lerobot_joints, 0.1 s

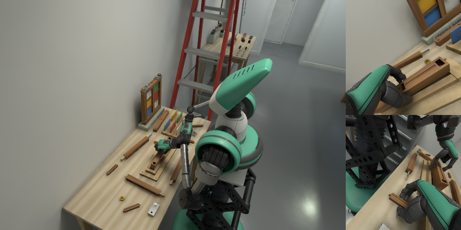R joints 27 71 -56 107 104 -59 -75, 299 -236 13, -15 -1 -99, -7 100 0, 22, tips 16 29 123, 23 67 125, 6 64 123, -10 43 56, -22 42 50. L joints 14 19 -55 120 -22 -84 59, 397 5 77, 19 -1 -98, -98 -5 -18, 25, tips 16 -26 124, 25 -66 126, 7 -66 125, -10 -43 56, -22 -42 51. Torso joints 287. Base. Camera -33 886 1158, 30 -72 -62, -90 -43 5
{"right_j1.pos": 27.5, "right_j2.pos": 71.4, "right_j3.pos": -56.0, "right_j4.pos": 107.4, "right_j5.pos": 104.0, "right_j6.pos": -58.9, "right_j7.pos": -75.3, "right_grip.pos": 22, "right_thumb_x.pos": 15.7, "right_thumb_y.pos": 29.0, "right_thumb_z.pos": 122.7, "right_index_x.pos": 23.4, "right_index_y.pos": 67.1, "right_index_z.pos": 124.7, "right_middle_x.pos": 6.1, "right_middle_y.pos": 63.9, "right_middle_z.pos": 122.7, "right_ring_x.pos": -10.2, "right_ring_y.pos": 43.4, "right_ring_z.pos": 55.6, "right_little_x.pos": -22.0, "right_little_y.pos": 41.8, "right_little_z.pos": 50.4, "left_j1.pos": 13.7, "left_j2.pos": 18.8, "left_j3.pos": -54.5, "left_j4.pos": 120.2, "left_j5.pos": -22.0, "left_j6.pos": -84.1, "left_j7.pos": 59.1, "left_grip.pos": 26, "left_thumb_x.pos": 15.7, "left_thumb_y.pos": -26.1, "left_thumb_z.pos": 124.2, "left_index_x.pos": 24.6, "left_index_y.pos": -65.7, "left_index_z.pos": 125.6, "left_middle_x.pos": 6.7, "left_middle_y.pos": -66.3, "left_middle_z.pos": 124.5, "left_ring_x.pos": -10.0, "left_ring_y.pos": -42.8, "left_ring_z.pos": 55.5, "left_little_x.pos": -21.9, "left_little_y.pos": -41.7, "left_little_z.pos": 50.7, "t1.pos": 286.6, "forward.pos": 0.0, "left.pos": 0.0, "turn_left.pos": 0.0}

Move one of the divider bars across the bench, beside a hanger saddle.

{"right_j1.pos": 27.4, "right_j2.pos": 71.2, "right_j3.pos": -56.1, "right_j4.pos": 107.2, "right_j5.pos": 103.9, "right_j6.pos": -58.9, "right_j7.pos": -75.2, "right_grip.pos": 31, "right_thumb_x.pos": 14.8, "right_thumb_y.pos": 25.2, "right_thumb_z.pos": 123.9, "right_index_x.pos": 23.3, "right_index_y.pos": 67.3, "right_index_z.pos": 124.7, "right_middle_x.pos": 6.0, "right_middle_y.pos": 72.9, "right_middle_z.pos": 127.0, "right_ring_x.pos": -10.3, "right_ring_y.pos": 43.7, "right_ring_z.pos": 55.4, "right_little_x.pos": -21.6, "right_little_y.pos": 41.8, "right_little_z.pos": 50.4, "left_j1.pos": 13.8, "left_j2.pos": 18.8, "left_j3.pos": -54.5, "left_j4.pos": 120.2, "left_j5.pos": -22.0, "left_j6.pos": -84.2, "left_j7.pos": 59.0, "left_grip.pos": 10, "left_thumb_x.pos": 17.2, "left_thumb_y.pos": -45.3, "left_thumb_z.pos": 118.3, "left_index_x.pos": 22.7, "left_index_y.pos": -54.3, "left_index_z.pos": 122.4, "left_middle_x.pos": 6.0, "left_middle_y.pos": -58.9, "left_middle_z.pos": 121.9, "left_ring_x.pos": -10.1, "left_ring_y.pos": -43.0, "left_ring_z.pos": 55.2, "left_little_x.pos": -21.2, "left_little_y.pos": -40.9, "left_little_z.pos": 51.5, "t1.pos": 286.5, "forward.pos": 0.1, "left.pos": 0.1, "turn_left.pos": 0.0}
